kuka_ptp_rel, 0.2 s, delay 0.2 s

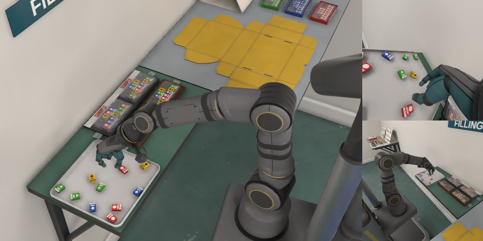R joints 14 0 14 120 20 23 -30, 487 35 847, 4 -1 -100, 97 23 4, 12, tips 13 22 105, 13 57 105, 6 37 62. Torso joints 373. Base. Camera 72 717 1829, 21 -66 -72, -95 -31 1

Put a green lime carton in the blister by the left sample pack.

PTP_REL {A1 -4.01, A2 2.28, A3 0.47, A4 -1.43, A5 -13.78, A6 2.96, A7 20.65}
GRIP(12.0)
